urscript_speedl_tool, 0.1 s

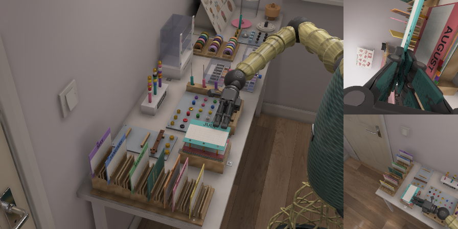R 189 961 1109, -31 21 -93, 8 98 19, 2. Base. Camera 1091, 1 64 77, 100 -1 0

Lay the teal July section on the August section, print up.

speedl(in_tool([-0.001, 0.064, 0.016, 0.00, 0.00, 0.00]), a=5)
rq_move(255)
set_base([0.000, 0.000, 0.00])
